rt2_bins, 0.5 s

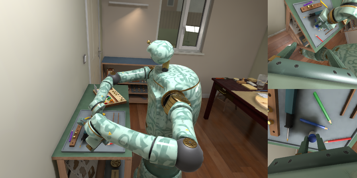R 469 85 55, 1 0 -100, -91 -41 -1, 26. L 425 297 220, 2 -60 -80, -68 -59 43, 105. Base. Camera 367 873 735, -11 -90 -41, -99 10 6

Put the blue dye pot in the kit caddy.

0 125 50 149 128 128 128 198 128 128 128 128 128 128 11 128 128 128
